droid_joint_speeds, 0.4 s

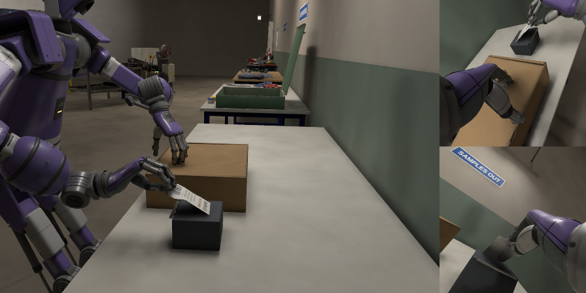R joints 34 72 -62 101 -85 -63 150, 493 -355 936, 91 2 -40, 40 1 91, 0, tips 15 39 124, 22 49 125, 5 52 125, -12 48 121. L joints 73 19 -71 113 36 -83 46, 415 -75 922, -9 2 -100, -81 58 9, 80, tips 15 1 124, 21 -94 125, 4 -94 125, -13 -95 122. Torso joints 467. Base. Camera 685 -1186 1251, -9 96 -25, 100 9 1

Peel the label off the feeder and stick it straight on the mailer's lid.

[0.01, 0.05, 0.03, 0.07, 0.05, 0.03, -0.03, 1.00, 0.000, 0.000, 0.000, 0.000, 0.000, 0.000, 0.000, -0.002, -0.004, 0.000, 0.000, 0.000, 0.00, 0.00, 0.00, 0.00, 0.00, 0.00, 0.00, 0.17, 0.000, 0.000, 0.000, 0.000, 0.000, 0.000, 0.000, 0.000, 0.000, 0.000, 0.000, 0.000, 0.000, 0.000, 0.000, 0.000]
